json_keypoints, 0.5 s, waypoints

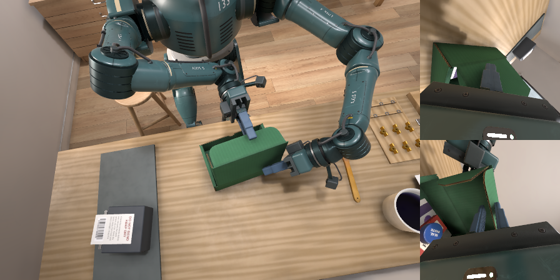R 474 32 189, 99 8 -8, 8 1 100, 21. L 552 66 103, -7 -78 -62, 34 -60 72, 0. Base. Camera 670 -79 680, -40 2 -91, 24 97 -9
{"right": {"points": [355.0, 23.1, 198.4, 472.6, 32.2, 168.4, 475.9, 32.7, 209.0]}, "left": {"points": [559.7, 159.0, 177.6, 555.1, 59.5, 109.9, 548.2, 71.6, 95.6]}, "base": [0.0, 0.0, 0.000]}

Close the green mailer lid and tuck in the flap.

{"right": {"points": [322.6, 20.5, 201.8, 419.5, 28.0, 124.5, 445.0, 30.5, 183.5]}, "left": {"points": [526.7, 153.8, 208.4, 526.9, 57.1, 136.6, 520.8, 70.0, 122.2]}}
